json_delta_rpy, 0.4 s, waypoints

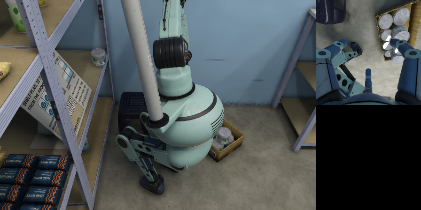R 111 -353 379, -7 10 -99, -91 -41 2, 111, tips 0 -64 147, 55 32 147, -55 32 147. Base. Camera -489 778 1393, 42 -62 -66, -82 -58 2

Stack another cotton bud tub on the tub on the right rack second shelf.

{"arm": {"position": {"x": -135.2, "y": -37.5, "z": -46.8}, "rotation": {"roll": -1.3, "pitch": -0.4, "yaw": -6.8}, "thumb": {"thumb_x": 0.0, "thumb_y": 0.1, "thumb_z": -0.1}, "index": {"index_x": 0.1, "index_y": 0.1, "index_z": 0.0}, "middle": {"middle_x": -0.3, "middle_y": 0.1, "middle_z": 0.0}}}
